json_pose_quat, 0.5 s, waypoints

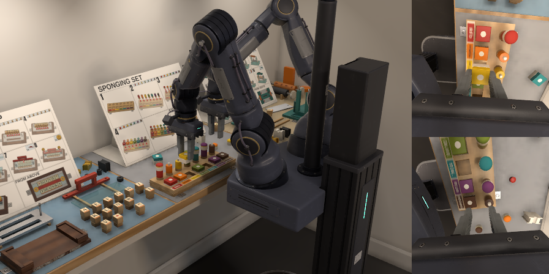R 328 51 113, 0 0 -100, 100 -4 0, 32. L 299 234 104, 0 1 -100, 100 0 0, 31. Base. Camera -777 1362 840, 61 -69 -40, -75 -66 1
{"right": {"position": [0.328, 0.051, 0.113], "rotation": [0.001, 0.722, 0.692, 0.001], "gripper": 0.032}, "left": {"position": [0.299, 0.234, 0.104], "rotation": [0.002, -0.708, -0.707, -0.002], "gripper": 0.031}, "base": [0.000, 0.000, 0.000]}

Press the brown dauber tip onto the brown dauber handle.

{"right": {"position": [0.309, -0.059, 0.097], "rotation": [0.000, 0.735, 0.678, -0.002]}, "left": {"position": [0.298, 0.217, 0.063], "rotation": [0.000, -0.707, -0.707, 0.000], "gripper": 0.000}}
